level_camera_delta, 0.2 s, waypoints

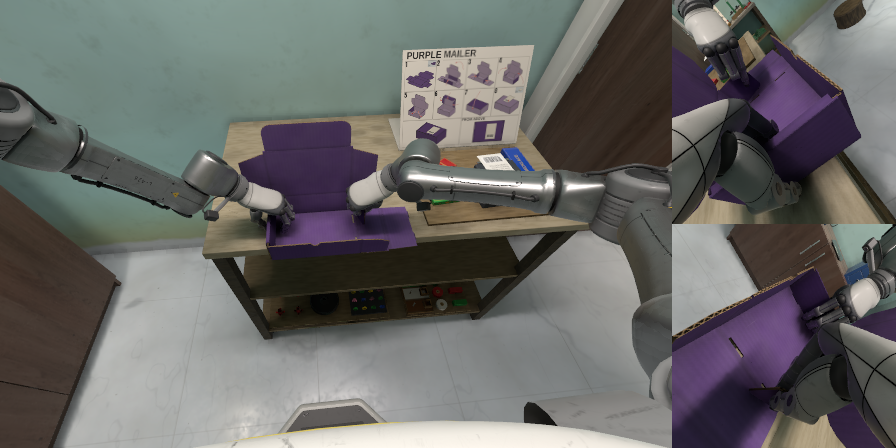R 67 609 509, -4 93 37, -97 6 -24, 0, tips 17 42 135, 19 55 135, 7 48 72, -11 44 63. L -165 635 474, -1 100 6, -100 0 -8, 25, tips 15 -30 134, 25 -71 136, 7 -71 135, -11 -72 131. Base. Head -5 52. Camera 1476, 0 79 61, 100 0 0

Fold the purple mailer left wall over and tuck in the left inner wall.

R502506500504500500500t506537481i507467482m500500497r500501498 L500500500500500500501t500500500i500500500m500500499r500500500 B500500500
